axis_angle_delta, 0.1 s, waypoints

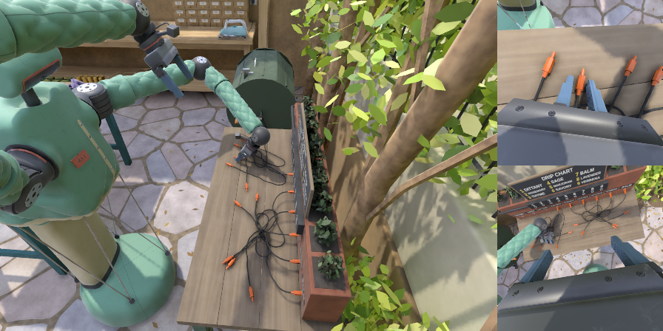R 555 35 1381, 50 0 -87, 1 -100 0, 110. L 670 350 817, -53 19 -82, 33 95 0, 26. Base. Camera 817 -717 1761, -7 73 -68, 100 8 -1

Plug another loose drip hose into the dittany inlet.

right position: 0.0 0.0 0.0; rotation: 0.10 0.29 0.95 0.6
left position: 0.0 0.0 0.1; rotation: -0.37 0.92 0.09 0.3; gripper: 0.0
base: 0.0 0.0 0.0
